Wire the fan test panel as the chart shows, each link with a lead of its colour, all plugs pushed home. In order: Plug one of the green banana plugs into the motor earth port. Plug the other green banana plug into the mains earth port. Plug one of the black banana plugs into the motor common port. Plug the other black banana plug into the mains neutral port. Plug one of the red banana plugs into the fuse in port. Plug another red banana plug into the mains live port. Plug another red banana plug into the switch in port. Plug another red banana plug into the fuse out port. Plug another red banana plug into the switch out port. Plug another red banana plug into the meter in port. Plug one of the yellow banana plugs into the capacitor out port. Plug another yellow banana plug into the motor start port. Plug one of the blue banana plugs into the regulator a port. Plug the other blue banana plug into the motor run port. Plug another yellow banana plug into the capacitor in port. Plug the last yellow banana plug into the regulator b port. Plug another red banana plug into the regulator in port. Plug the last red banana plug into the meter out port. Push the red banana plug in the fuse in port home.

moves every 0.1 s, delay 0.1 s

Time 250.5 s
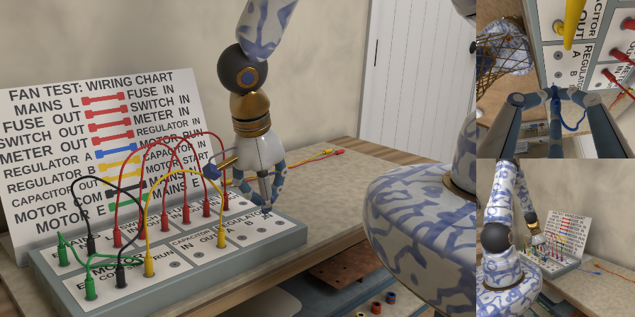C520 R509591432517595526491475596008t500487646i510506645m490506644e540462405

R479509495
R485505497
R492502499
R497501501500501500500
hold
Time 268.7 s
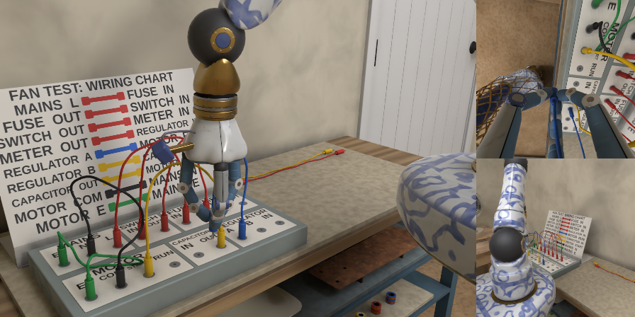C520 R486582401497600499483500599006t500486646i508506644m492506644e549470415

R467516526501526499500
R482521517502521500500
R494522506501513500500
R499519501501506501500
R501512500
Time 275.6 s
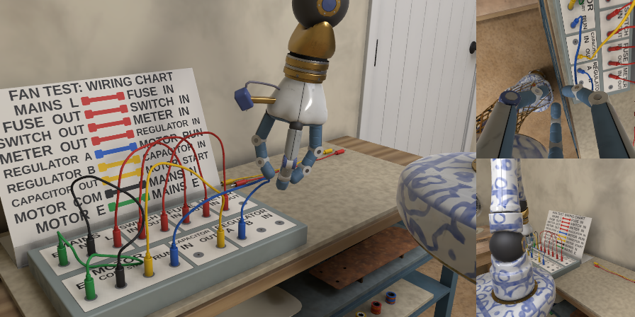C520 R518567413481598501504500600026t500479646i518510646m482511646e583447414

R517491558500489508500t500501500
R514496559500488509500t500504499i494497498m506496498
R511500560501488509500t500500501i500500501m499500500
R508504561501489509500t500502499i497498499m503498499
R505508561502489509500t500500501i501500501m499500501
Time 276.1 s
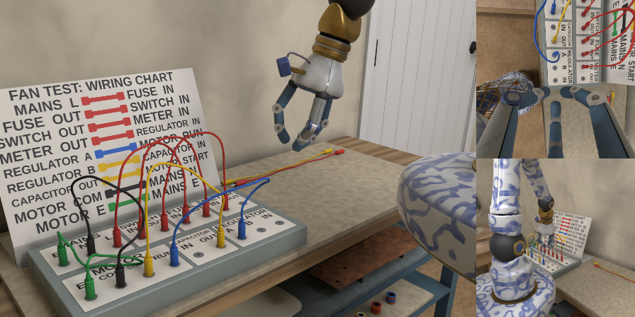C520 R526564446465594495482499598020t500481646i516509646m485509646e596444425

R502512561502489510500t500502499i498499499m502499499
R497517560503489510500t500505498i494497497m506497497
R494520558503489510500t500501500i499500500m501500500
R490523555503489510500t500502499i497498499m503498499
R487526554504490511500t500504498i494497497m505496497
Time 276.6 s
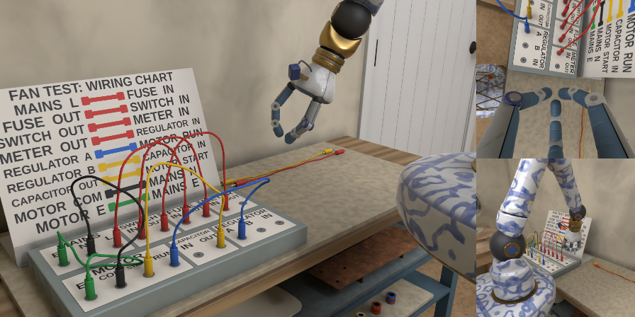C520 R524571474452587490466492594013t500484645i512507645m488507645e593451445

R485528553504490511500t500498501i503502502m497502502
R483529551504490511500m495503503
R481530550505490511500
R479531549505491511500
R477532547505491511500
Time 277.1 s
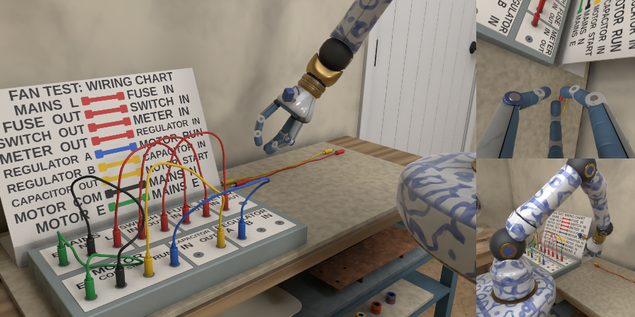C520 R514587503438577485452478585019t500483646i515509647m485509646e593477479

R474533543505492511500
R474531535505493509500
R477527525505494508500
R484522514504496506500
R491518506503498504500
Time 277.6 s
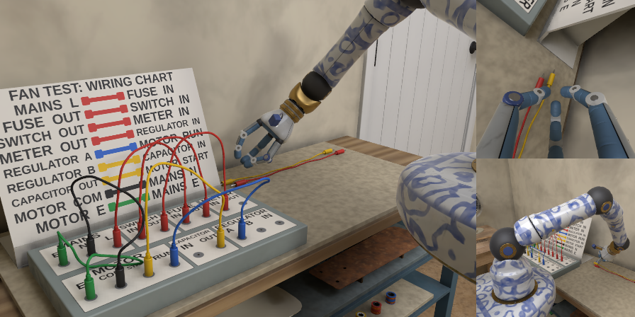C520 R503602520429568482447465577019t500482646i515509647m485509647e590502491

R496511501
hold
hold
R499499500
hold
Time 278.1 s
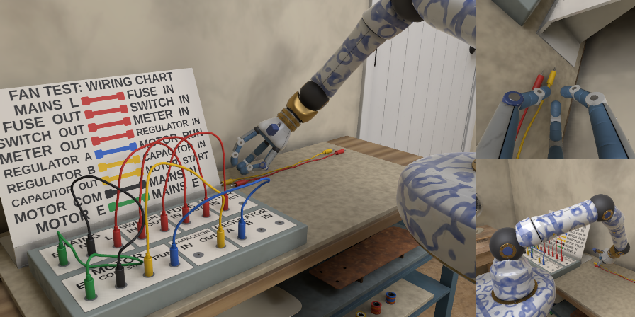C520 R502605520428567483447463576019t500482646i515509647m485509647e590505492

R498500499500500499500
R491503494501499497500
R482506490501499494500
R478511488502499493500
R481514488502500493500
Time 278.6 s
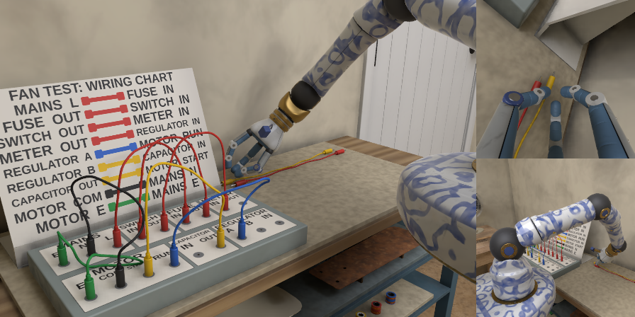C520 R496607517433572483444465575019t500482646i515509647m485509647e582505489

R488515492501500495500
R493513495t500502500i498498500m502499500
R498510498t500499500i498498499m502499499
Rt500499500i494497497m505496497
R500508499m505494497
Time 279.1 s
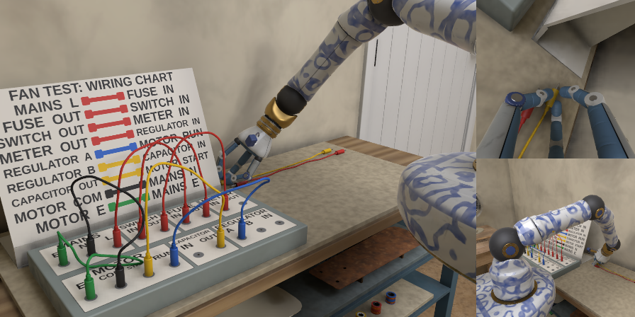C520 R493611515436575483442468575013t500488644i513507646m487510646e577507487

Rt500498502
R500507500t500498502m504496498
hold
hold
R501500498500499501500
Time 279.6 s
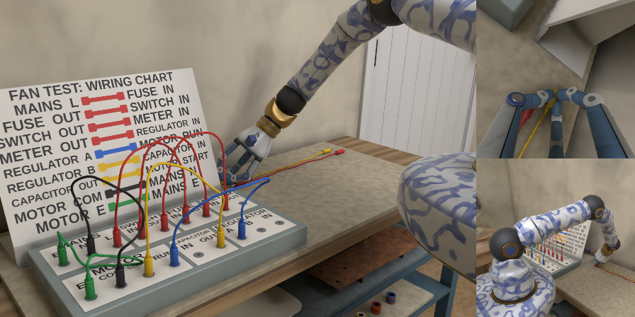C520 R493611515436575483442468575009t500490643i509506644m487510646e576507487

R503488495500497502500
R509481485499493504500
R519478473498490505500e520477501
R525483465497489505500t500501500i499499500m501499500
R527487462497488505500t500500502i503501503m498501503
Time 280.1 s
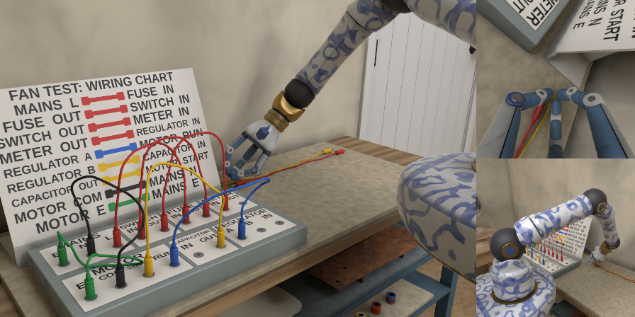C520 R500604505435571474435466568007t500487645i509506644m491506644e584499488

R528489460496488505500t500499500i502501501m499500501
R528490460496488505500t500502499i498498499m503498499
R527491459496488506500t500500501i501500501m499500501
R524493462497489506500
R514496477498493504500t500499501
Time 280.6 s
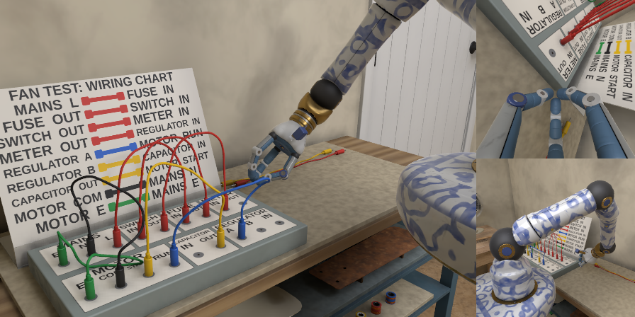C520 R513599484435563458426462556009t500487647i511506646m489506646e597493490

hold
R500500499
hold
R500499501500500500500t500498500i502501500m498501500
R496499511501502498500t500495500i504503500m496502500
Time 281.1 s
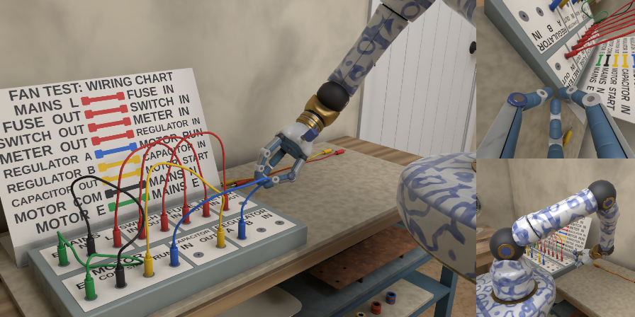C520 R514598482436562455425462555010t500487647i511506647m489507647e598493490

R491498523501505496500m496502500
R486497536503510493500
R483498545504514491500
R481503549505517490500
R481510548505518491500
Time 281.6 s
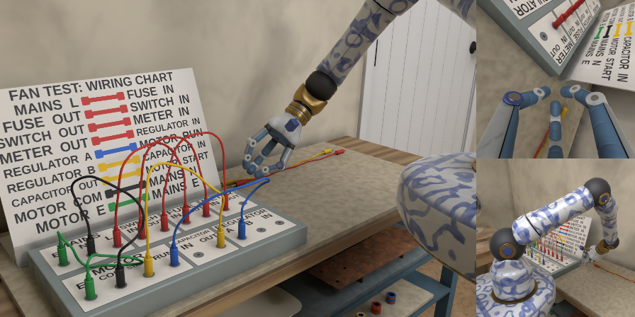C520 R508598498437571468431467564020t500482647i515509647m484509647e591492487

R484513542505516493500
R488513533504513495500
R491511524503510496500
R494508517502507498500
R497504509
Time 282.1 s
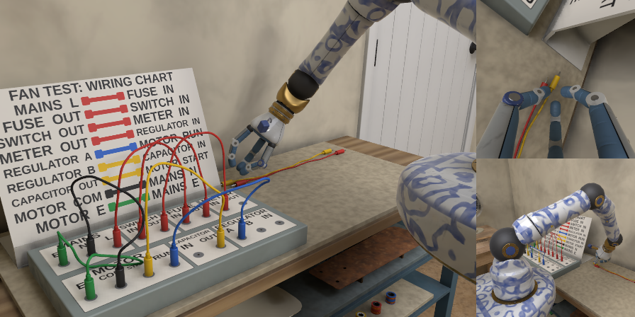C520 R501604517439579487444470577020t500482647i515509647m484509647e580497486

R499501503501501500500
R500501500
hold
R501500500
hold
hold
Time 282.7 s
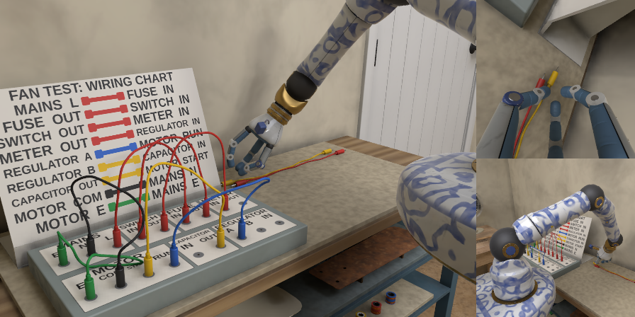C520 R501604518439579488445469578020t500482647i515509647m484509647e580497486

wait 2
R492502494500499501500
R484505489500498501500
R481510487499497502500
R484513489499497502500
R490514493
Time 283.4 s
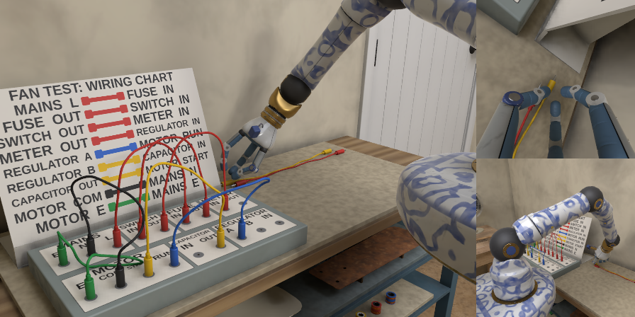C520 R495607514438577486443469576020t500482647i515509647m484509647e577502486

R495512496t500503500i498499500m503499500
R498508499t500502499i498499499m503499499
R500505500t500504498i494496497m506496497
Rt500502499
hold
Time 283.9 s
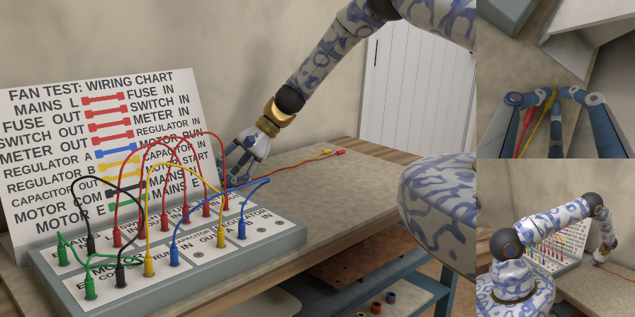C520 R493611512438577485443469576012t500486645i512507645m488509646e576505486

R500503501501500500500
hold
hold
R500501501m502497499
R500500501m501499500
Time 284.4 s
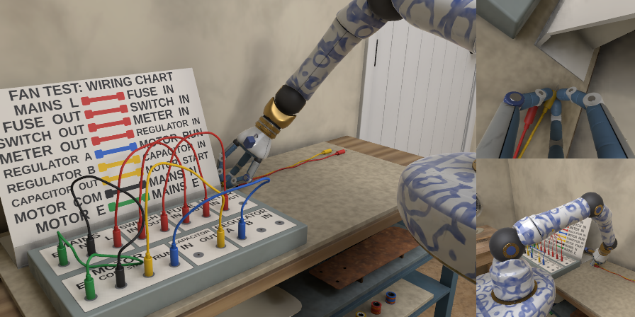C520 R493611512438577485443468575010t500486645i509505644m488508646e576505486

R500499501500500500500t500499500i501500500m499500500
R500500501500499500500i502501500m499501500
R502500501500495501500t500498499m498501499
R505500502500491502500t500498500i502502501m498501500
R504501502500493502500t500498500i502501500
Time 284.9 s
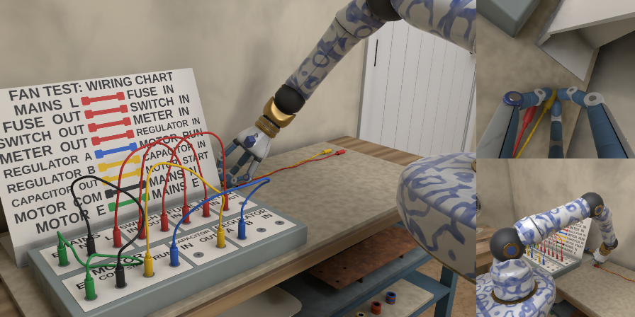C520 R493611512438577483440468574013t500484645i511506644m486510646e576505487

R502502501t500498500
hold
R500502500
Rt500496503i503502503m500498501
R500502500t500499503i501501503m502497501
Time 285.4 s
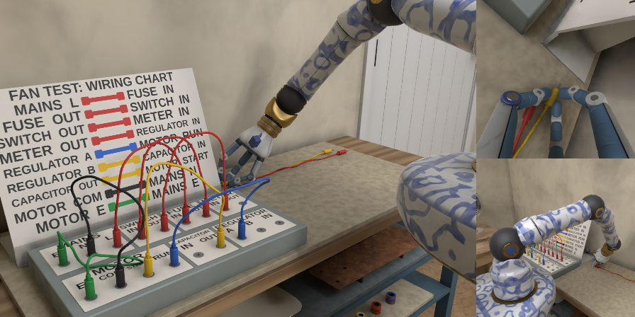C520 R494611513438576479437467570016t500484644i513507644m486510646e577507487

Ri500500502
R500503500t500501502i497499501
Rt500498501i499500500
Rt500501500i496498498m504496498
Rt500501499i496497497m505496497
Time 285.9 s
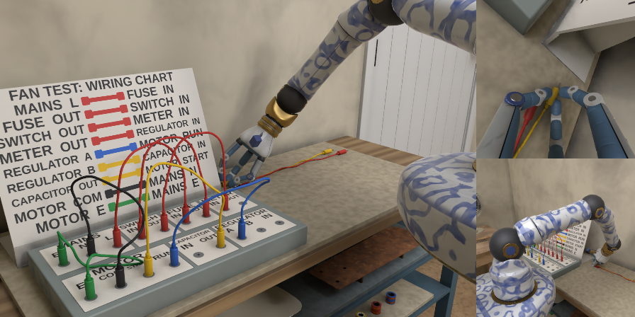C520 R494611513438576479437467570014t500485645i513507647m487509647e577507487

R499503500500500500500t500502500i495497498m506495497
Rm505496498
Rm504496498
Rm503496498
Rt500502499i500500499
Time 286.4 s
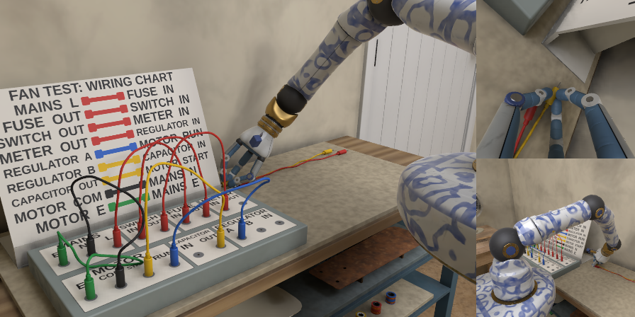C520 R494611513438576479436467570008t500486645i508505645m489508646e577507487

R499502501
R499499501
R499496500
R499492500
R500488500t500502500i501501501m501496499
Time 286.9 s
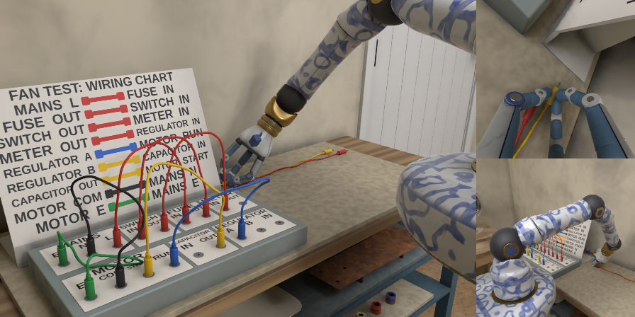C520 R494610513438576479436467570009t500485645i508504644m490508646e577506487

R500486500
R500489500t500502499
R500494500
hold
hold
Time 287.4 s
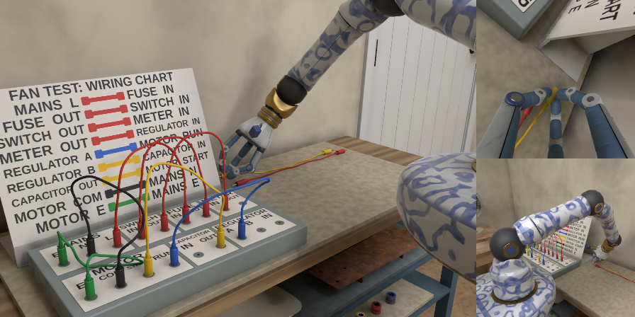C520 R494605513438576479437467570010t500484646i509505644m489507646e577502486

hold
hold
hold
R499500500
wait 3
R502489497499498501500
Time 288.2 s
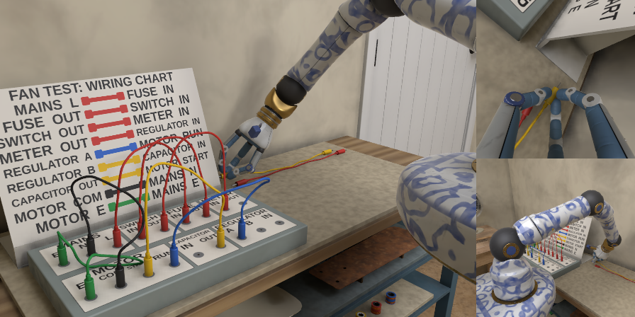C520 R494605513438576479436467570010t500484646i509505644m489507646e577503486

R506480492499496502500
R514480480498494503500
R522486469497492504500e519481501
R526492463496490505500
R527495462496490505500
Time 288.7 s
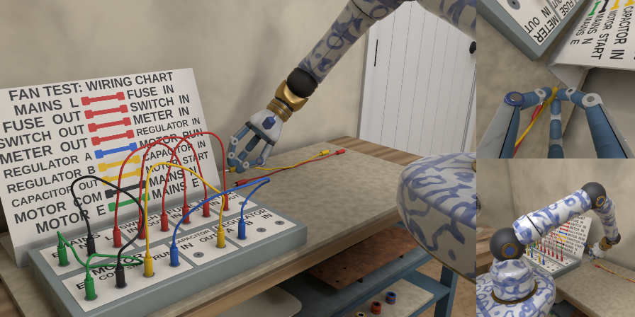C520 R502598501437571469431466564010t500484646i509505644m489507646e585494486

R526498461496490505500
R526498461496490506500t500504499
R525499460496490507500t500504498i499499500
R524500460496491507500t500505498m503497498
R517502464496492506500i498499499m503496498
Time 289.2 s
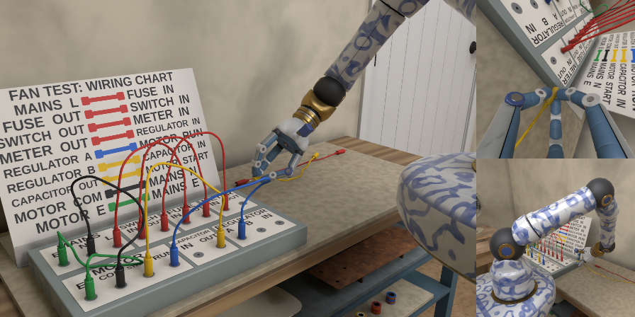C520 R515597481436562455425461554009t500485646i508505644m489507646e599492489

R509504470497493505500
R499506479498495503500t500503499i500499500
R494506487t500502499i501500501m502497499
R494504494
hold
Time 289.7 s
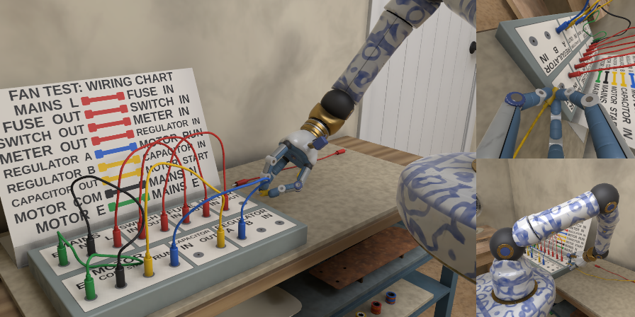C520 R515599471436558449423459550009t500485646i508504645m488507647e600496491

hold
R500500500
hold
R499504499
R498507498i500501500
R498508498t500501500i501501501
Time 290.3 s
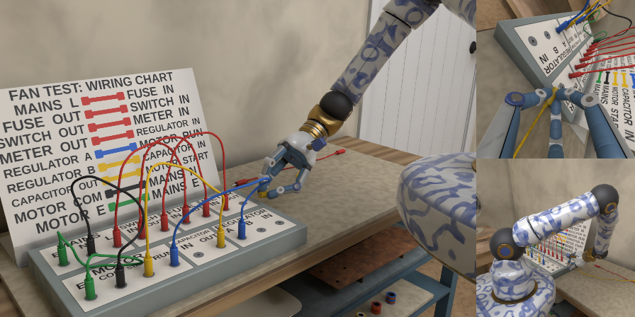C520 R515600471436558449423459550009t500485646i508504645m488507647e600497491

R499506499m502498499
R500505499
R499506499i501500500m501497500
R500505500t500501500m500497500
R501505501
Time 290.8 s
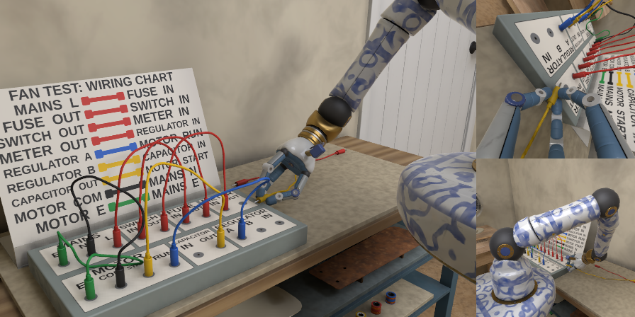C520 R515603470436557449424459550011t500485646i512507647m491509646e600500493

R501505501m498497500
R501505501
R501504500i496498499m499497500
hold
hold
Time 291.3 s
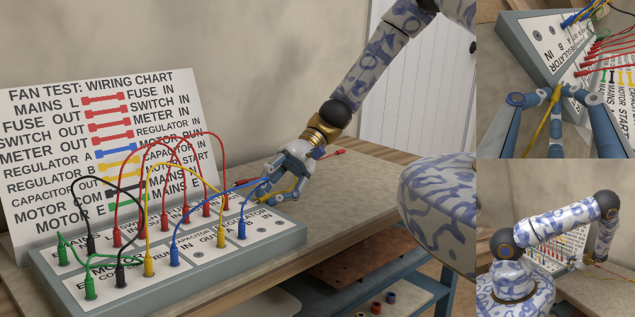C520 R515604471436557449424459550014t500485646i516509648m489507646e600501493

Rm501499499
Rt500501499i492496497m503498498
Rt500504498i488493495m506496496
R500499500
R501492501i488493494m506497497
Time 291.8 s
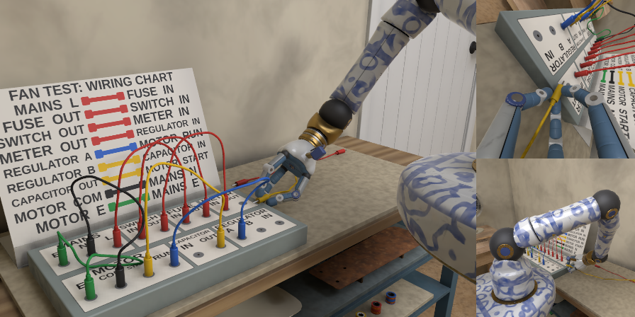C520 R515604471436557449424459550013t500486646i516509648m491505646e600501493

R502484501t500505498i488493494m507496497
R502479501500499500500t500506497m507496496
R501481500t500508496i493494496m507495496
R500488500t500509496i493493496
Rt500509495i492492495m508494495
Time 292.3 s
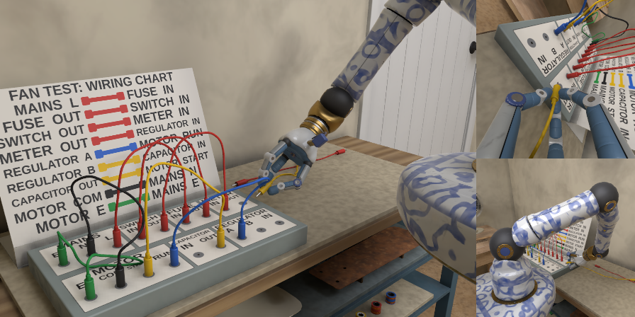C520 R516597471436557448423459549008t500486646i510508646m492505645e601494491

Rt500510495i491491494m509493494
hold
hold
R500489500502501496500
R500477500504503491500t500511495i491490494m508492494e486460477
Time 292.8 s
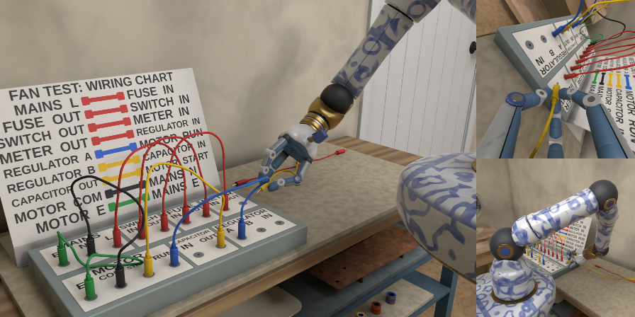C520 R516595471437558448423459549007t500486646i510507646m493504645e600491489

R500467499508504483500t500512494m509492493e474440458
R500464497511506477500i491489494
R504466490513507474500t500513493i489488492m511491492
R510474482514508474500t500515492i487487491m512490491
R516490476516509474500t499516491i486487490m513489490
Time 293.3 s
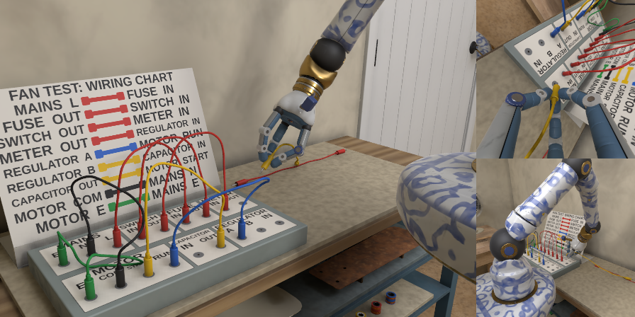C520 R517580469457584466417479552007t500486646i511507646m493504644e586461460

R518505471516510474500i487487490
R517512468517510475500
R514513467518510475500
R511512464519510476500
R509510462519510477500i488486491m512489491
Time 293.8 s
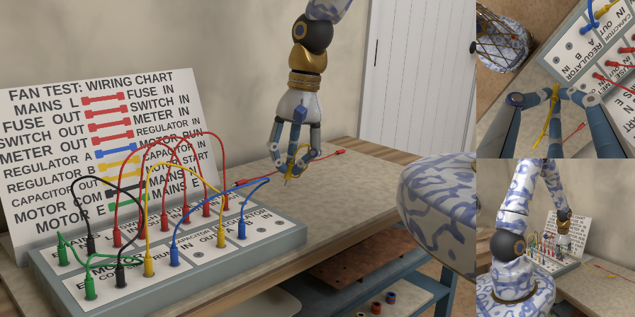C520 R527583454494600497423497563006t500486646i510506646m493503644e569455428

R508507460519506481500
R507506456517500485500
R506505449510490491500t500515492i481489487m516492489
R503505444502480497500t500512494i484491490m513493492
R498504442498474500500t500510495i487492492m510495494
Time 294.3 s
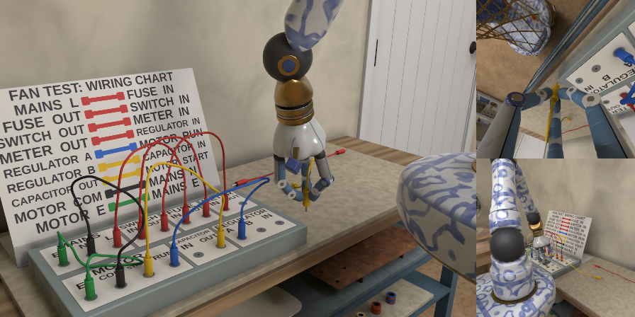C520 R531587431518596523421500561006t500486646i510507646m494504644e563459402

R490504443498472501500t500511495i486491492m511494493
R479504447499473501500t500510495i487491492m510494493
R468504453499473501500t500511495m511493493
R458504462500473500500t500510495m510494493
R451505472501473500500t500512494i485490490m512493492
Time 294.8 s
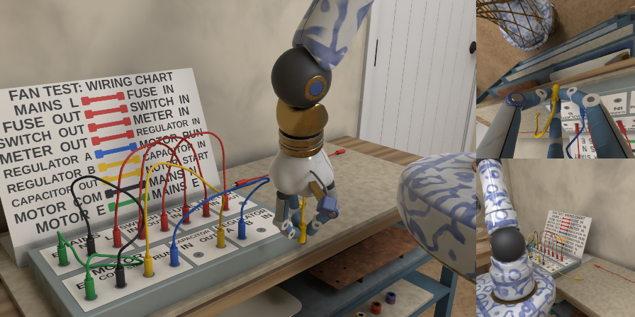C520 R523589406506596527402500522007t500486646i510507646m493504645e564460392

R448506491502473500500t500513493i483489489m514492490
R448507510502474501500t500515492i482488487m516491489
R452507525501481501500
R457506531501488501500
R466503530
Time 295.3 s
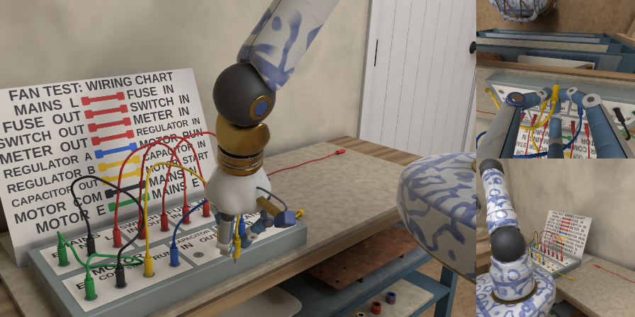C520 R495592404493595530403501476006t500486646i509507646m493504644e550472394

R475501526
R483501521
R489502515t500510495i488491492m510494493
R495502508
hold
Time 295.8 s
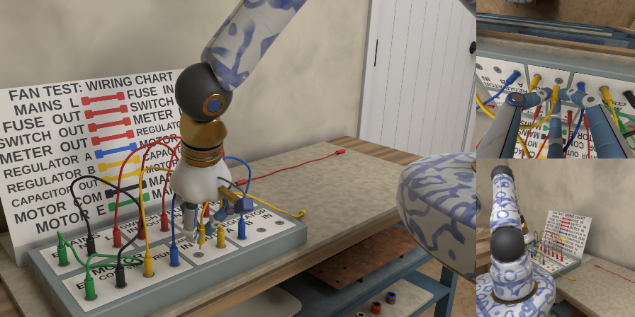C520 R484593415492595530404500473006t500486646i509507646m493504644e546475399

hold
hold
R499499500497500498500
R498499501493500495500
R497500503491500494500
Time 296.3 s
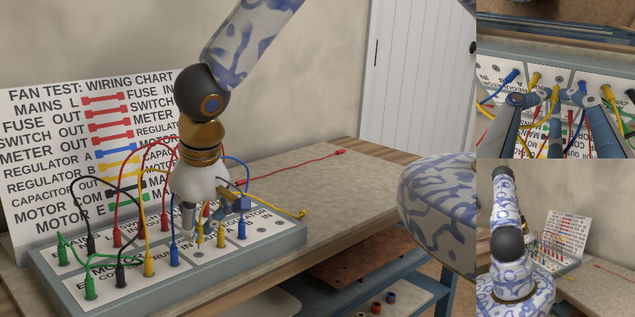C520 R484593415492596529404500473007t500486646i509507646m493504644e546476401

R498501502492500494500t500511495i487491492m511494493
R499501501495500496500t500510495i488491492
R500501500m511494494
R500501500
hold
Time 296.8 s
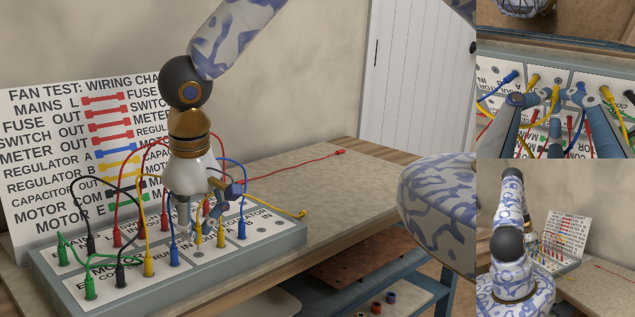C520 R483594416500598518404505473007t500486646i509507646m493504645e543478409

hold
hold
R501500500501500501500
R501501499502500501500
R501502499
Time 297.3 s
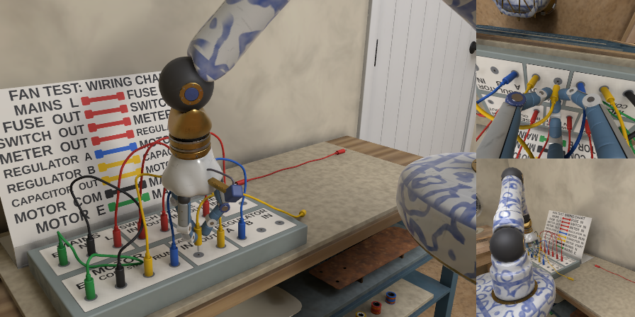C520 R483594415499598520404505473007t500486646i509507646m493504645e543478408

R500503500
R500504500
R500505500
R501506500
R500506500
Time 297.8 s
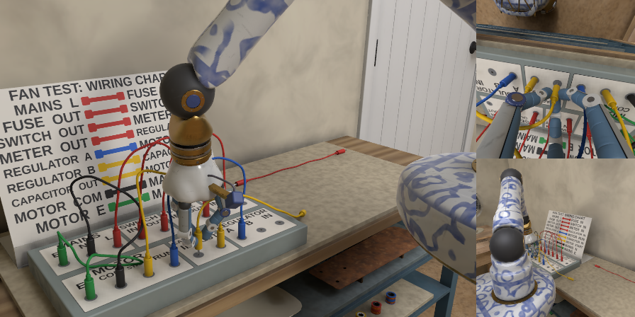C520 R483597415499598520404505473007t500486646i509507646m493504645e542479407

R500504500
Rt500512494i486490491m513493492
R501503500t500514493i484489489m514492490
Rt500515493i482488488m516491489
Rt500518491i479486485m519489486
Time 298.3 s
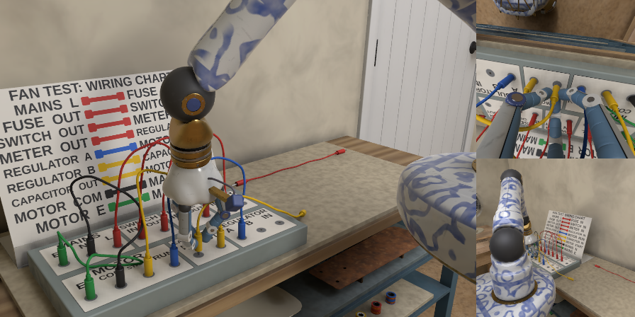C520 R483597415499598520404505473006t500486646i509507645m493503644e542479407

R500505500t500523486i473482478m525486479
R500509500t500524485i472482476m526485478
R500511501
R501511501
R501513501
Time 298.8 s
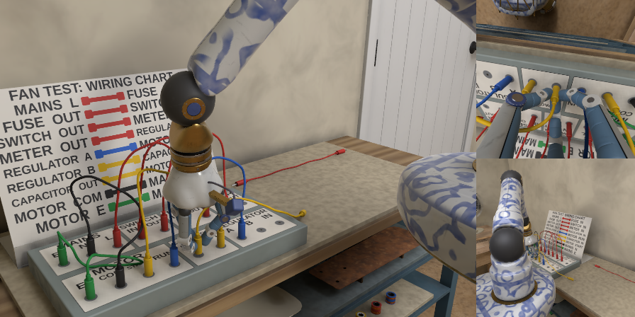C520 R483599416499598520404505473001t500488645i503508643m496501642e541481407

R501514498i479481479
Ri485483484m523492482
hold
Rt500494503i510496507m494508506
Ri509496507
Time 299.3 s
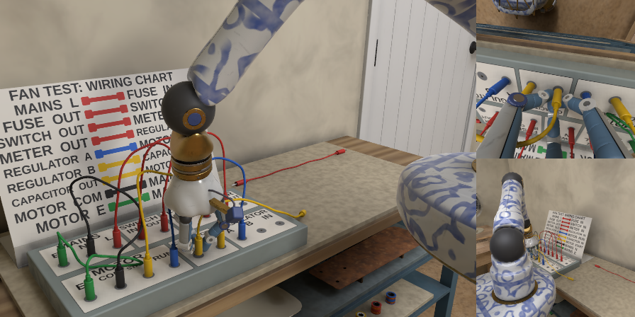C520 R483602416499598520404505473000t500488645i497507641m495498642e540482407

Rt500495502i516502506m490509505
Rt500495501i514501501m492508502
R501501498500500500500t500495501i516501501m496506500
Rt500495501i514503502
R502501499t500494501i514502503m498503500
